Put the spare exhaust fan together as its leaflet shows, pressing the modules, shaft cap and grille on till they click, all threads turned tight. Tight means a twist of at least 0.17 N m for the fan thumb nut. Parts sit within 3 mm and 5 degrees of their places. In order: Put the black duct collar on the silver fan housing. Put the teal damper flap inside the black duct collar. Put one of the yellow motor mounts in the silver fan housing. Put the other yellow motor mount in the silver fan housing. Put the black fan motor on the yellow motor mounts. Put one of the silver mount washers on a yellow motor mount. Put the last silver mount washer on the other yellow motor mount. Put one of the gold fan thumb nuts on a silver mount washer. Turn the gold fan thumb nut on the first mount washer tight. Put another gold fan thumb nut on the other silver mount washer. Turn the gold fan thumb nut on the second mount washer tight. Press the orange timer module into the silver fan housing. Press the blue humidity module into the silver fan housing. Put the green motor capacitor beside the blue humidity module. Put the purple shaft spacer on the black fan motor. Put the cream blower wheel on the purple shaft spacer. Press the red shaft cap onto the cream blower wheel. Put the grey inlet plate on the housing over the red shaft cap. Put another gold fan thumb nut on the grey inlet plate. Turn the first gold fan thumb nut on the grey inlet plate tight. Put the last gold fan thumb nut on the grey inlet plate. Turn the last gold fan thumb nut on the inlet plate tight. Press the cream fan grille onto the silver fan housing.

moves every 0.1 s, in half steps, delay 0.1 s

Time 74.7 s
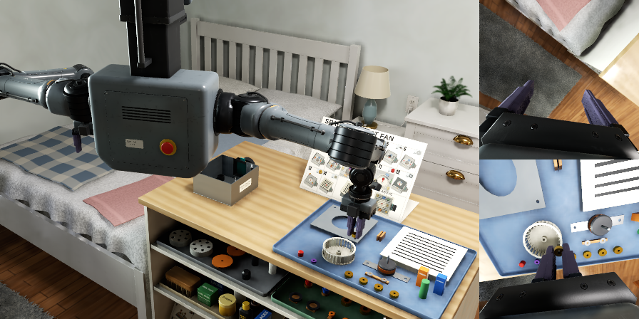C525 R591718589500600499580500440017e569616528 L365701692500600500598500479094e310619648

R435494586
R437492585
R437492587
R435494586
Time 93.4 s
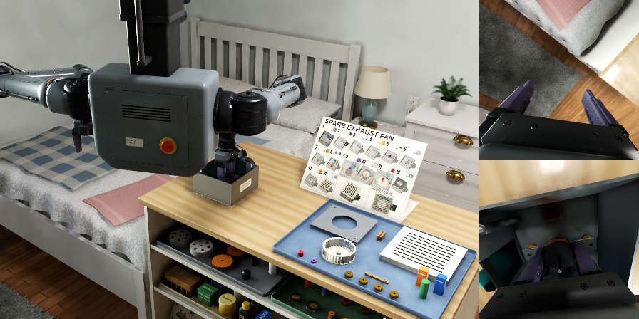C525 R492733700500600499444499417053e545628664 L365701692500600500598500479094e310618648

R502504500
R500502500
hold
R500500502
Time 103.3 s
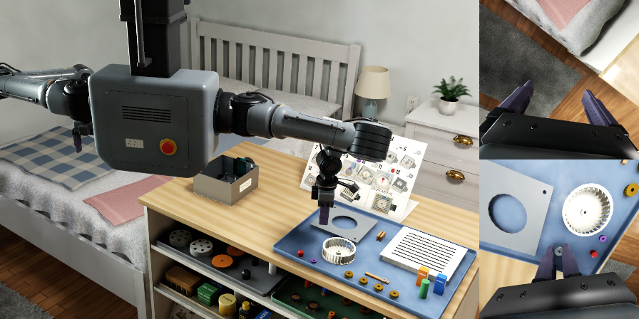C525 R571722614500600500489500401017e585622550 L365701692500600500598500479094e310619648

R433486580500472500500
R431484578500472500500
R428484574500470502500
R424486570500470502500
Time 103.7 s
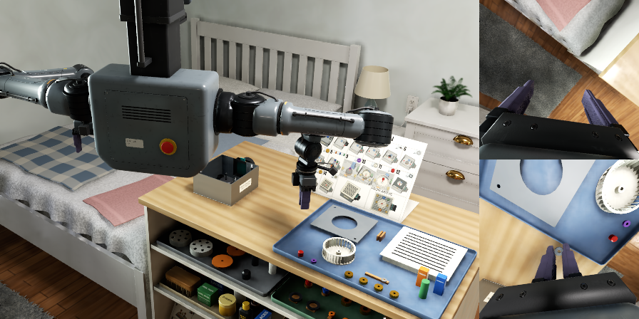C525 R557719633501600500511500401017e592623576 L365701692500600500598500479094e310619648

R422486566500472500500
R418484563500472500500e485496627
R414484561500472500500e473486631
R413486559500472500500e461476630 Le502500500
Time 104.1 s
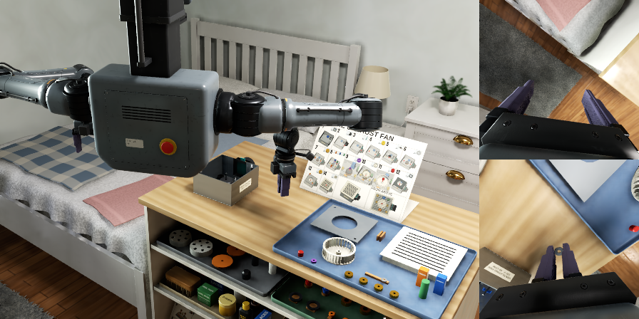C525 R540716648500600500532500405017e592623603 L365701692500600500598500479094e310619648

R413486559500472502500e447464623
R413484559500472502500e439464615
R415486559500472500500e434474604
R413488559500472500500e431484594
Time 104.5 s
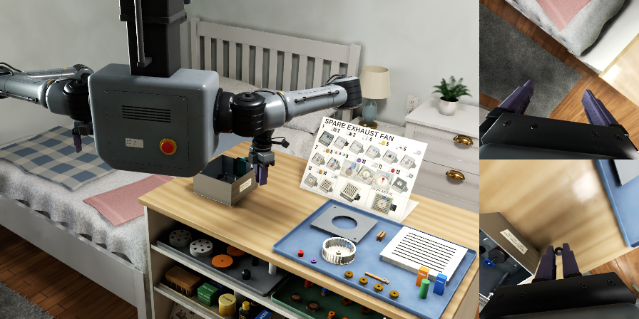C525 R518712663500600500554499416017e577615637 L365701692500600500598500479094e310619648

R411490557500472500500e425488586
R411494557502472500500e417474579
R413498559502472500500e412474571
R417502557500472500500e412488561
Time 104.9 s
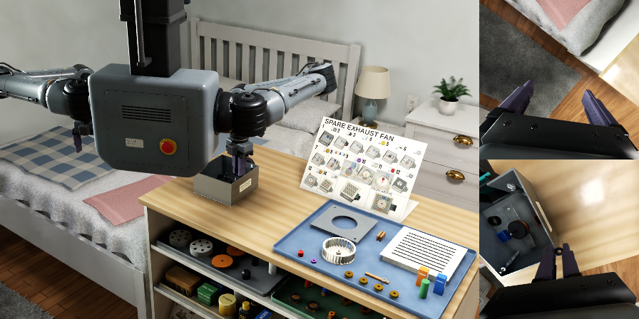C525 R501711674501600500569499428017e564612652 L365701692500600500598500479094e310618648

R427512548500476502500
R444526539500482502500
R465546524500488500500
R479560513502494500500
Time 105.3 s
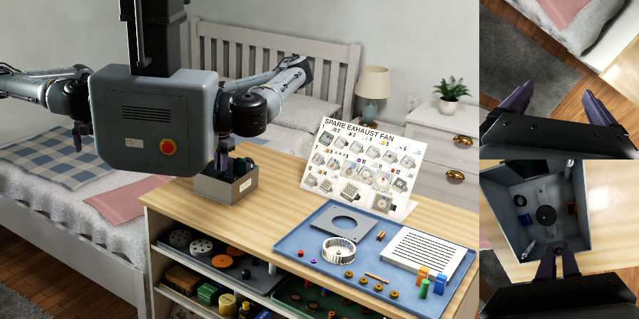C525 R486713685500600499581499441017e547612663 L365701692500600500598500479094e310619648

R492570504e488556507
R500572500e492556504
R502560500
R502542500
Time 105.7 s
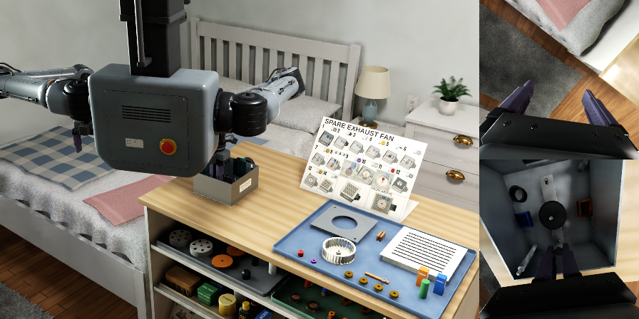C525 R483728687500600500583500444017e543623665 L365701692500600500598500479094e310619648

R500522500
hold
hold
hold
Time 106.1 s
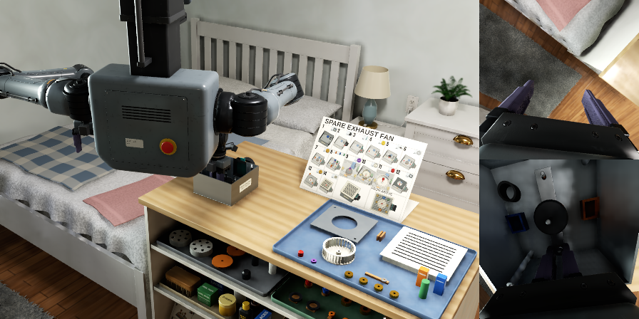C525 R483734687500600500583500444017e542627665 L365701692500600500598500479094e310619648

hold
R500502502
R500504502
R500506500
R500508500
R500508502
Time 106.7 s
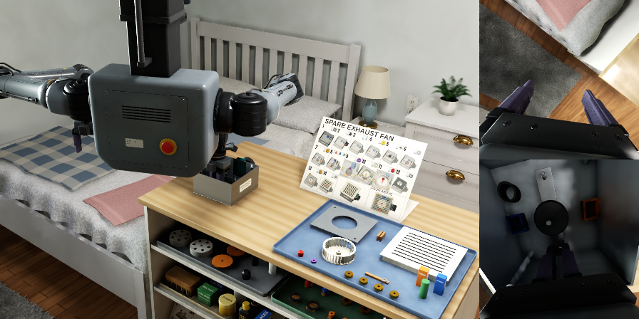C525 R483735687500600500583500444017e542628665 L365701692500600500598500479094e310619648

R500508500
R500506500
R500504500
R500504500
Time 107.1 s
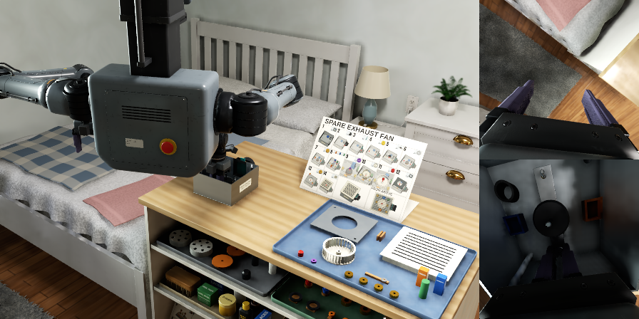C525 R483736687500600500583500443017e541628665 L365701692500600500598500479094e310619648

hold
hold
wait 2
R500502500
R500506500
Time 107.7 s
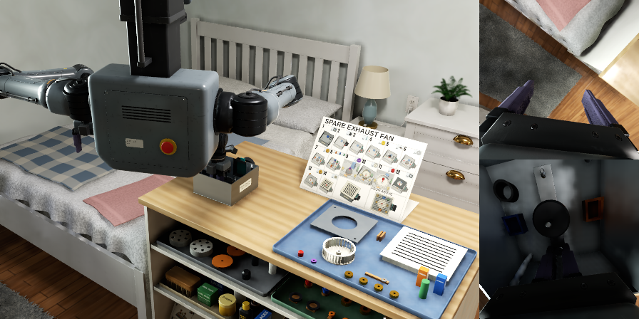C525 R483737687500600500583500444017e541629665 L365701692500600500598500479094e310619648

R500508500
R500508500
R500506500
hold
